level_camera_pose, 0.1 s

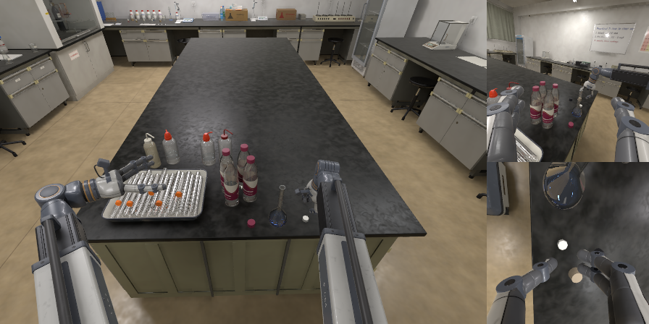R 271 747 629, -1 97 23, -17 -23 96, 29, tips 0 -24 145, 12 22 146, -12 22 146. L -264 471 518, 86 7 50, 50 -7 -86, 126, tips 0 75 145, 12 -74 147, -12 -74 147. Camera 862, 0 64 77, 100 0 0
R568687407499597523483477596029t500500500i500500500m500500500 L434618380586507550550493414126t500500500i500500500m500500500

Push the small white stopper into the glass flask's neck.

R568692409499599512471489595036t500498501i500504501m500504501
